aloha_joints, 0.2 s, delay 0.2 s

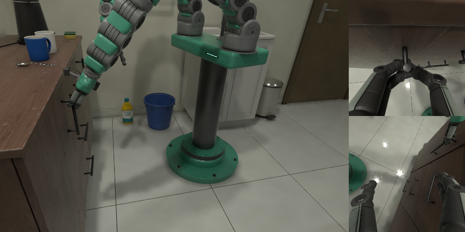R joints -7 13 20 28 14 7 -46, 605 -71 787, 19 54 -82, 94 14 32, 126, tips 0 -75 146, 12 74 147, -12 74 147. L joints -10 21 14 18 36 7 18, 831 184 702, 48 -28 -83, -39 -92 8, 0, tips 0 8 143, 12 1 143, -12 9 138. Camera 908 1009 1088, -47 -74 -48, -86 51 5
[-0.171, 0.369, 0.243, 0.321, 0.636, 0.121, 0.316, 0.00, 0.000, 0.008, 0.143, 0.012, 0.001, 0.143, -0.012, 0.009, 0.138, -0.130, 0.221, 0.345, 0.492, 0.242, 0.130, -0.805, 1.00, 0.000, -0.075, 0.146, 0.012, 0.074, 0.147, -0.012, 0.074, 0.147]

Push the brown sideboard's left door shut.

[-0.176, 0.372, 0.244, 0.318, 0.647, 0.117, 0.331, 0.00, 0.000, -0.018, 0.128, 0.012, 0.016, 0.134, -0.012, 0.013, 0.135, -0.130, 0.221, 0.345, 0.492, 0.241, 0.130, -0.806, 1.00, 0.000, -0.075, 0.146, 0.012, 0.074, 0.147, -0.012, 0.074, 0.147]
